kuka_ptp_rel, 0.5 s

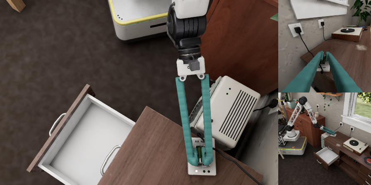R joints 8 32 130 -4 -44 16, 1040 -112 639, 89 -7 -46, -19 -96 -23, 10. Torso joints 100. Camera 1024 -309 1486, -26 7 -96, 23 97 1

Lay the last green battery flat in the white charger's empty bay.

PTP_REL {A1 0.01, A2 0.10, A3 -0.01, A4 0.01, A5 -0.09, A6 -0.04}
GRIP(25.2)
